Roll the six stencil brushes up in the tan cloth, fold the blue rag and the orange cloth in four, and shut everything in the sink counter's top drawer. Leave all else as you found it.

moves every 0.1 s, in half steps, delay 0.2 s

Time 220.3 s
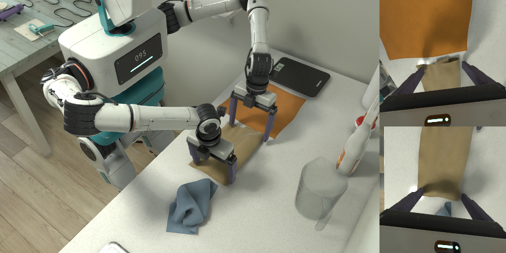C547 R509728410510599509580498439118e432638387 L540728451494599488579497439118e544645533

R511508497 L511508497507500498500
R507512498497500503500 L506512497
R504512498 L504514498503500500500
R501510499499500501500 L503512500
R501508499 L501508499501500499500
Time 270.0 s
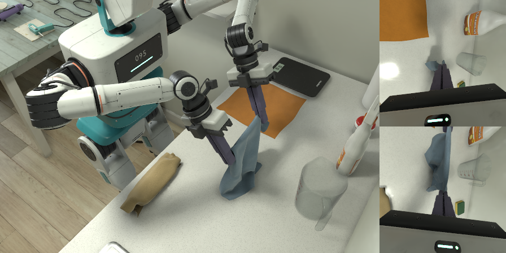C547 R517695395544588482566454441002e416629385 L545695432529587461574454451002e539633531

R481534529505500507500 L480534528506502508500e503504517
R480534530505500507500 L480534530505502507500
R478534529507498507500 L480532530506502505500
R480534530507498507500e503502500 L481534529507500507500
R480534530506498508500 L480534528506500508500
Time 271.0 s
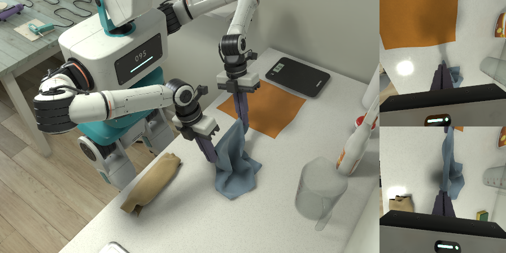C547 R506714411533594491572469438002e419632384 L534714448517594470578469446002e542638540

R476528532506498508500 L474528533507500507500
R476526532507498507500 L474528533507502510500
R476526535507498507500 L476528532507502510500
R474528533507498510500 L476528532506502508500e502506513
R473528532507498510500 L473528532507502510500
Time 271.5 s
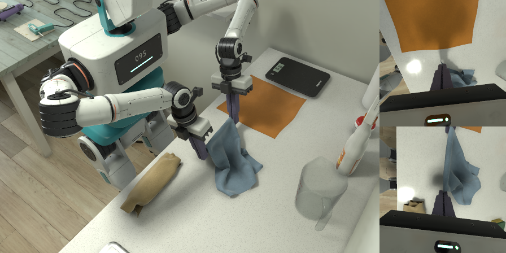C547 R499722420526596497575478438002e421635384 L527722457509597475579478443002e544642543

R473526529507498510500 L471526531509502511500
R477522525507498510500 L477522525507502510500
R484516518506500508500 L485514516505502507500
R492508509 L492506509
L497502503501500501500
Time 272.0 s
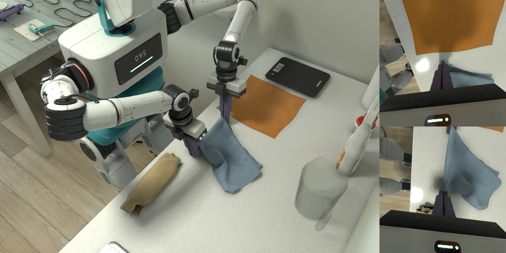C547 R493729428518598504578489438002e423638383 L520728465500598482580489441002e545645546

hold
hold
hold
R501502499501498501500 L501502499
R504506496503498506500 L506504497501500501500
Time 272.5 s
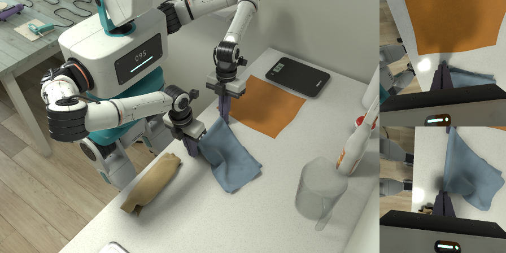C547 R492729429517598505578490438002e424638383 L520729465499598482580490440002e545645546

R508508494505500507500e510508501 L508506497503500503500
R510508493506500505500e511510502 L507508498503500506510
R507506495504498504500e506508500 L506504500502500504508
R503506497 L506500500500500500518
L503500503
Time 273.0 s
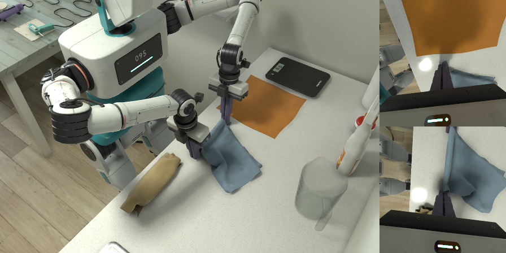C547 R494731428512599509579496438002e426640383 L521730465497599484580493440002e545646545

L503500503500500500528
L504496501
L504490501
L510476501
L514464499
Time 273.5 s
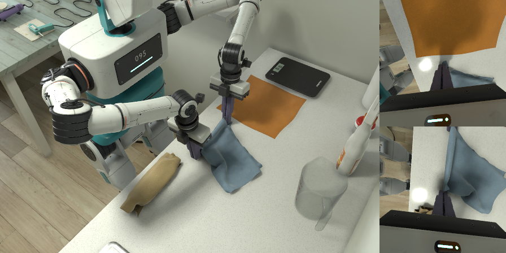C547 R494731428512599509579496439002e426640383 L522730465497599484580493440006e545647546

L518460495503502500500
L522462488503504500491
L528474466503508497500e497484470
L533488446504514496483e498486443
L536494435506516497500
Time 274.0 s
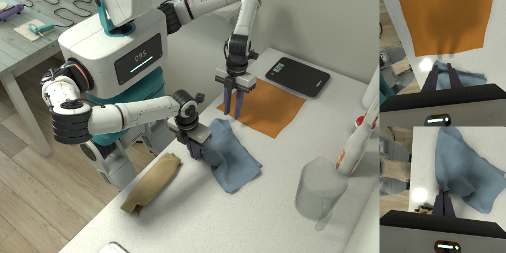C547 R494731428512599509579496439002e426640383 L527720463497599485578493438030e544644547

L539496432506516497477
L540498431507518495500
L538500429505518494470
L533502432504516496500
L527506438504516496500
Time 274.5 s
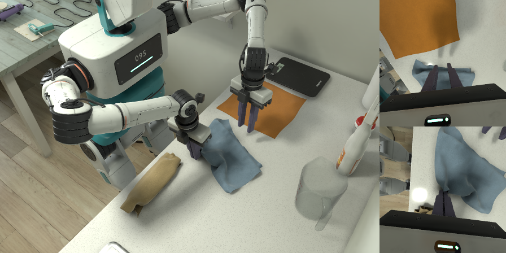C547 R494731428512599509579496439002e426640383 L537719445498600492567495426022e543643528

L521514443503514494500
L515518446503512494500
L514518447503512494500
L512518449501512496500
L510516460501508496500
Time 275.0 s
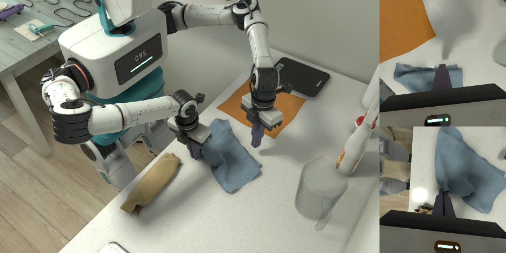C547 R494731428512599509579496439002e426640383 L543721429500600496556497417000e538648508

L507510471501506496500
L504506484
L503502494
hold
hold
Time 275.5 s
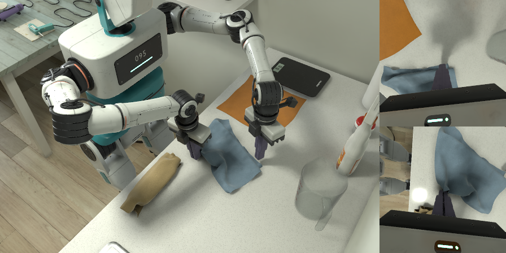C547 R494731428512599509579496439002e426640383 L545724421503600498551497414000e532652496

hold
hold
L501500499
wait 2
L501508499
L504514498
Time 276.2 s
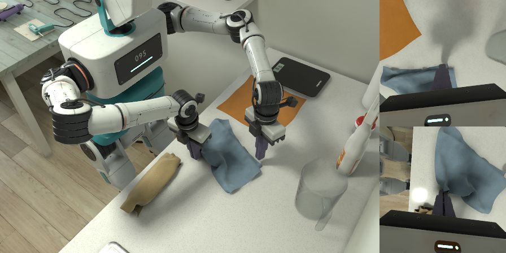C547 R494731428512599509579496439002e426640383 L545724421503600497551496414000e533652496

L506522497
L504526496
L504524496
L503516497
L501508499
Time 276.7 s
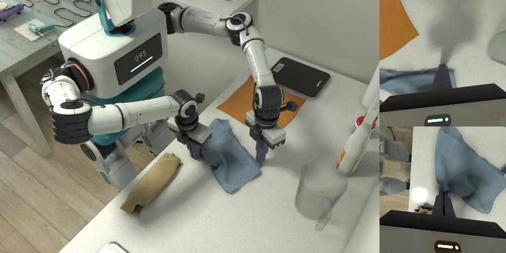C547 R494731428512599509579496439002e426640383 L546729420503600498551497414000e532654495

hold
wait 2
L501502499
hold
L500502500
L503500503
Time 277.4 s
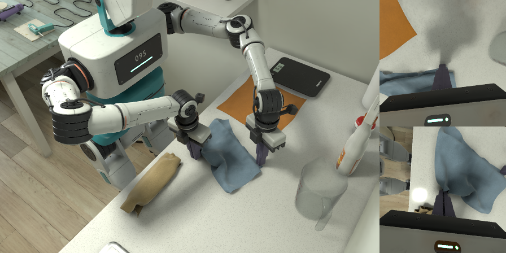C547 R494731428512599509579496439002e426640383 L546731419503600497551496414000e532656495

L509502505500498500500
L515502511500494500500
L519502515500492500500
L522500518499492501500
L523502519499492501500
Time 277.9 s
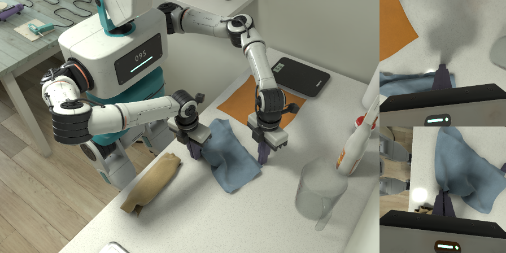C547 R494731428512599509579496439002e426640383 L549731421503600497553496415000e533656496

L523502516500492500500
L523502516501490501500
L522502518501490501500
L522502520500492500500
L522502520500494500500
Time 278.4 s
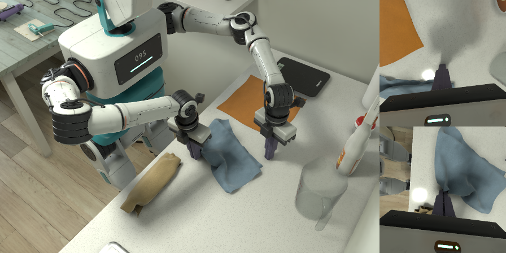C547 R494731428512599509579496439002e426640383 L555731426502600497560497420000e536656500

L519502521500492500500
L518502522500492500500
L519502523500492500500
L521502522500492500500
L518502522500494500500
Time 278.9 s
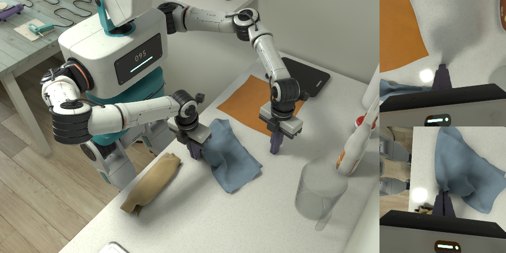C547 R494731428512599509579496439002e426640383 L560732432502600497566496425000e539656505

L519502523500494500500
L519504523500492500500
L518502519500494500500
L515502516503496500500
L509502511501496501500
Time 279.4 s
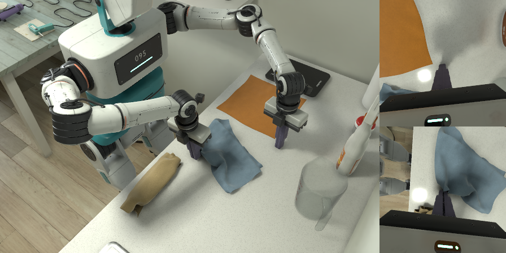C547 R494731428512599509579496439002e426640383 L565732438503600497571496430000e542656511

L504502504500498500500
hold
hold
L493492490501502499500
L481484479501504499500
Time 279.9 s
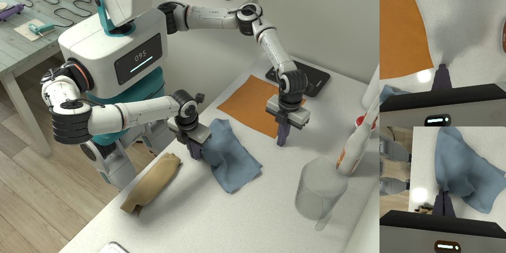C547 R494731428512599509579496439002e426640383 L567732440502600497572496431000e542656513

L465480465500512500500
L454482455501520499500
L450488451501524499500
L449494450501526501500
L453500454501522501500
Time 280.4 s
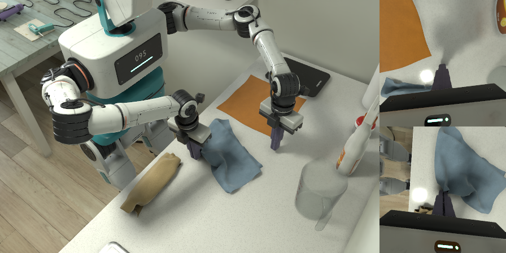C547 R494731428512599509579496439002e426640383 L559728432503600498564496423000e539654507

L459504456500518500500
L469510466
L478516477500504500500
L488518486
L494516492
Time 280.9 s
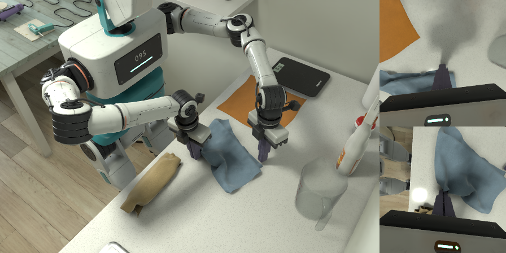C547 R494731428512599509579496439002e426640383 L547729421503600498551497414000e533655496

L497512497
L500510500
hold
hold
L503506503
L507506507500498500500
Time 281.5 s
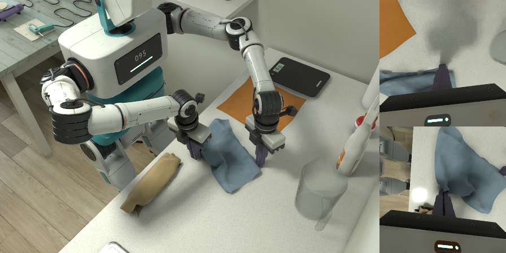C547 R494731428512599509579496439002e426640383 L546731419503600498551497414000e532657494

L516504512500494500500
L522504518500492500500
L525504520500492500500
L526504519501492499500
L526504519501492499500
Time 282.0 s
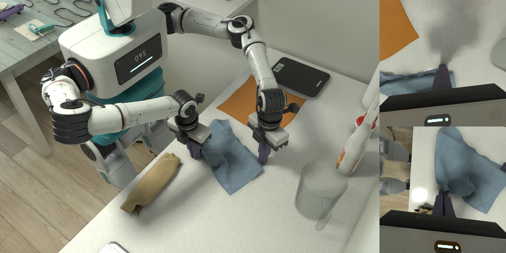C547 R494731428512599509579496439002e426640383 L549731422502600498554497416000e534657496

L525504520500492500500
L525504520500490500500
L525504520500490500500
L523506522500492500500
L524504525500492500500
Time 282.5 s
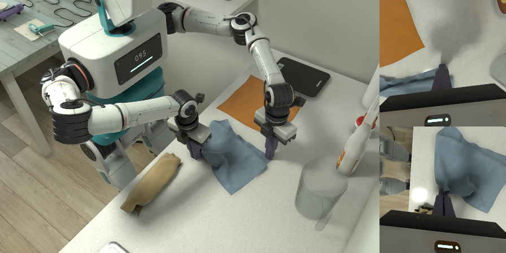C547 R494731428512599509579496439002e426640383 L555731427503600498561497421000e536657500

L522504523501492499500
L522504523501492499500
L521504525500492500500
L522504526500492500500
L521504525500492500500
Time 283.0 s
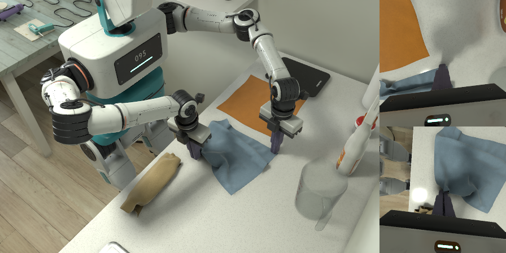C547 R494731428512599509579496439002e426640383 L561731433503600498567496426000e539656506

L521504525501492501500
L518504522501494501500
L515506516501494499500
L510506510
L506506505
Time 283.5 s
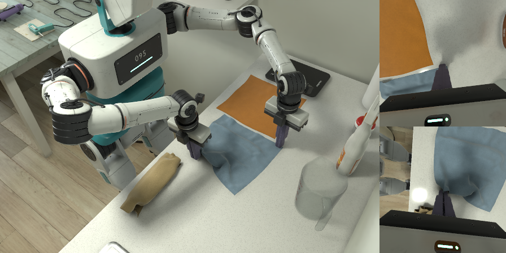C547 R494731428512599509579496439002e426640383 L566731439503600498572497430000e542656511

hold
hold
hold
hold
hold
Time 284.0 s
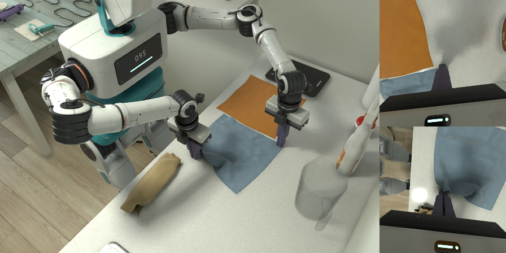C547 R494731428512599509579496439002e426640383 L566731439503600498572496431000e542656512

R499502499500508503500
R494498500500514503500
R492494500500520503500
R490492502502526504500
R490490502502530504500
R490488502502530504500
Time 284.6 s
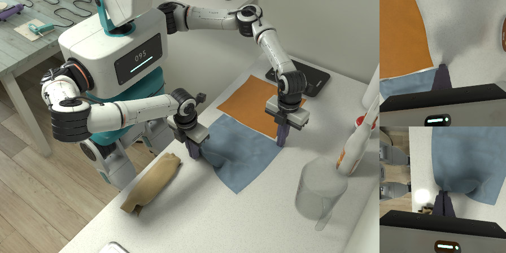C547 R492730428511599508571498430002e425639383 L566731439503600498572496431000e542656512

R489490500500528506500
R487492502500528506500
R487496505500528506500
R486502503500528506500
R486504503500528506500e500484508
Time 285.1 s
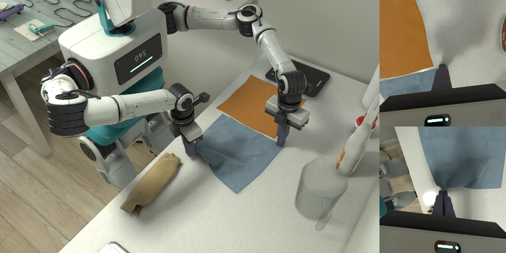C547 R489727428508599506548501413002e424636385 L566731439503600498572496431000e542656512

R486504503500528506500
R485506505500528506500
R486506503500526506500
R487508502502522504500
R489512503500516503500
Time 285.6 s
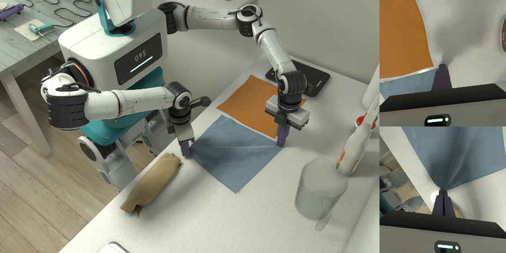C547 R485728429505600504523503403002e425632387 L566731439503600498572496431000e542656512

R492514503
R494512503500502500500
hold
hold
hold
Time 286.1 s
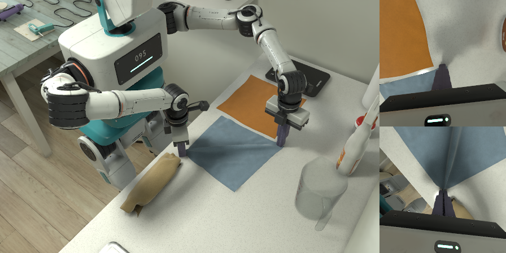C547 R482731430504600504513504401002e425632387 L566731439503600498572496431000e542656512

R500502500501500501510 L500502503
R500502500500500500507 L500500503
L501496501
R501502501499500501514 L501490501
R501500501 L500486500499500501500
R503498500500500500512 L500488500
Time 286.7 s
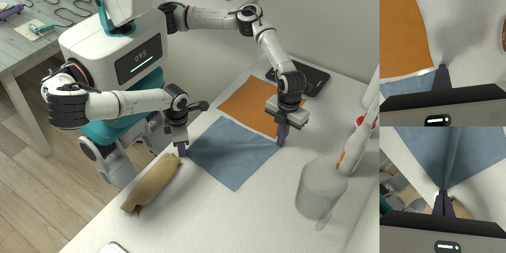C547 R482731430504600504513504401002e425632387 L566731440503600498572497431000e542656512

R501492499 L500488500
R501488499500500500503 L500486500500500500510
R500480500 L497486500500500500509
R501474501500500500503 L496486502500500500514
R500472500 L496486502
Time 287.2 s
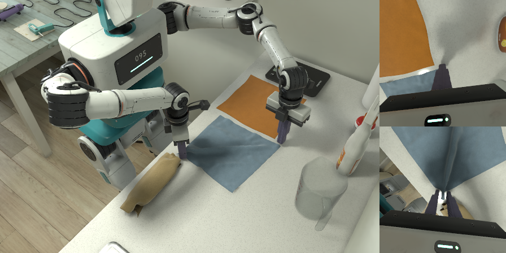C547 R483729430503600504513504401024e425632387 L566728440503600498572497431000e542654513

R503474497501498499500 L496486502500498500509
R510478493501490499500 L490488505500496503500
R518482487501482499504 L482488508500496503505
R525486482501476499500 L478490509500494503500
R526488481500474497500 L476490511499492504506
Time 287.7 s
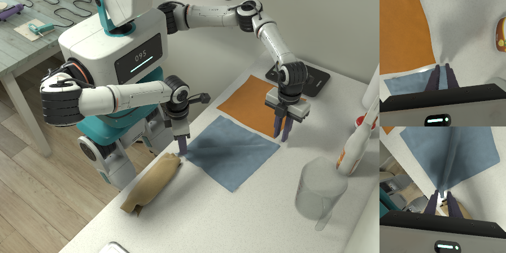C547 R484722429504600505517504401027e422630387 L565724440502600498573497432019e542653514

R528488479500472497500 L476492511497494506500
R528488479500472497503 L476492511499494504504
R529490478500472497500 L474492511499494504500
R530494476500472497500e508508500 L472494512499494504500
R533500476500472497500 L472498515499496504500
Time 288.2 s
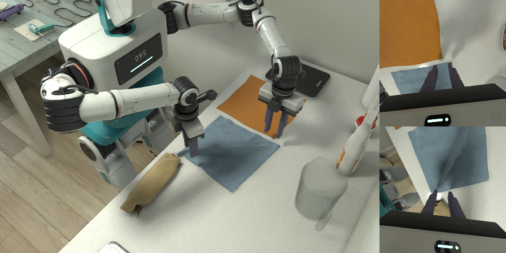C547 R491718424505600506541504409034e423633385 L558721443499600496577499437034e543651519

R536506476498474496500 L468500517
R537508475497474497500 L464502518499500501500
R536508473499472499500 L464502518497500503500
R536510473499472499500 L465502520
R537510475498476496500 L465504520500500503500
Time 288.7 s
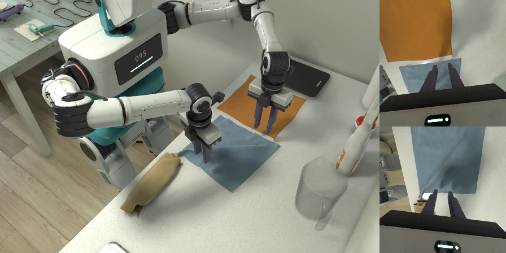C547 R500719417505600507564502423034e428638385 L550720448497600495579500439034e545649526

R530508479498480496500 L472504515500500503500e501492517
R521506484499486499500 L482502511499500501500
R511502491499492499500 L489500506
hold
hold
